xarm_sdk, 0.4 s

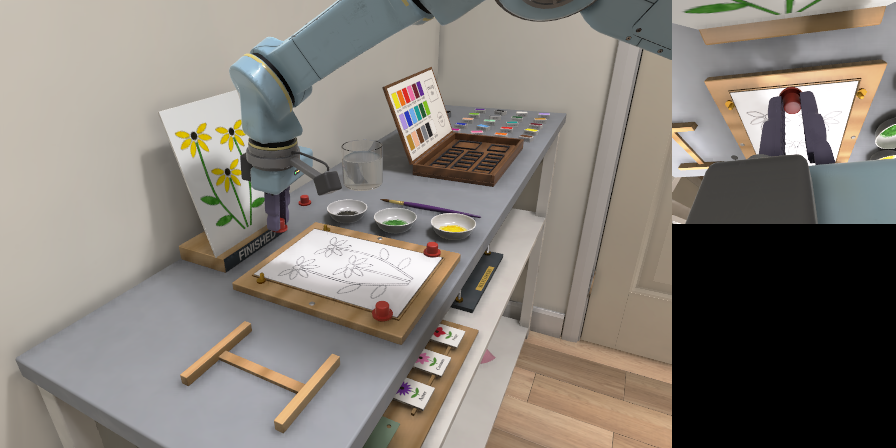R 705 185 66, 11 -1 -99, 11 -99 3, 14. Camera 304 664 355, 48 -76 -44, -86 -51 -5
arm.set_servo_cartesian([704.9, 185.0, 66.0, 178.5, -5.9, 6.8])
arm.set_gripper_position(169)

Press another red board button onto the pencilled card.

arm.set_servo_cartesian([680.9, 257.2, 51.2, 179.8, -5.8, 0.7])
arm.set_gripper_position(0)
